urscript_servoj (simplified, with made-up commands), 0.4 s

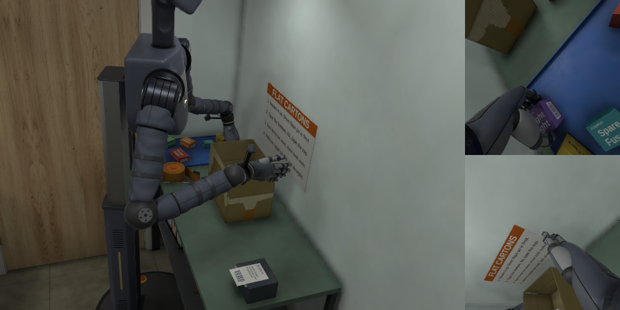R joints -11 33 -19 125 67 -30 63, 410 -48 383, 3 100 -4, 95 -4 -32, 30, tips 56 104 74, 27 143 97, 4 154 102, -18 145 98, -40 125 83. L joints 2 31 35 50 40 -70 -131, 314 623 40, 6 47 -88, -28 85 44, 61, tips 15 -10 124, 21 -87 125, 4 -86 125, -13 -83 121, -28 -85 109. Torso joints 928. Base. Camera 224 -1395 1153, 5 87 -50, 100 -1 8
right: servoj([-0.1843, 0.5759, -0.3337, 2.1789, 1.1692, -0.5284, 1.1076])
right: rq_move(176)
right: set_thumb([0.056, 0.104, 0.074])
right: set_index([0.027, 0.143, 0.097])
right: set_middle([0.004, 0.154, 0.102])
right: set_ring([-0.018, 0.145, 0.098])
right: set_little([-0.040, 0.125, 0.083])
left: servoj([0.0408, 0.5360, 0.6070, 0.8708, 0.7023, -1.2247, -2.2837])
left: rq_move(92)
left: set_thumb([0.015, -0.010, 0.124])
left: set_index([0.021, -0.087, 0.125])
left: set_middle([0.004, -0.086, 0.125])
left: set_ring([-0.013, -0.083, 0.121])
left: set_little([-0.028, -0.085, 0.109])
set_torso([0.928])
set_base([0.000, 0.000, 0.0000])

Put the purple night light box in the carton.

right: servoj([-0.1861, 0.5776, -0.3349, 2.1769, 1.1737, -0.5245, 1.1021])
right: set_thumb([0.057, 0.104, 0.074])
left: servoj([0.0151, 0.5292, 0.6246, 0.9448, 0.6957, -1.2695, -2.2547])
left: rq_move(144)
left: set_thumb([0.016, -0.026, 0.122])
left: set_index([0.021, -0.077, 0.125])
left: set_middle([0.004, -0.079, 0.124])
left: set_ring([-0.013, -0.080, 0.121])
left: set_little([-0.028, -0.083, 0.109])
set_torso([0.930])
set_base([0.000, 0.000, -0.0002])
